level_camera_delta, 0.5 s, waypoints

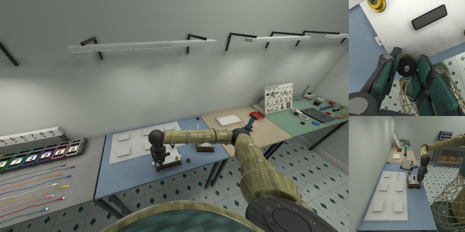R -98 721 411, 0 100 0, 91 0 -42, 28. Base. Camera 830, 0 64 77, 100 0 0

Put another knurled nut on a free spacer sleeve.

R500498500500501500512 B500500500
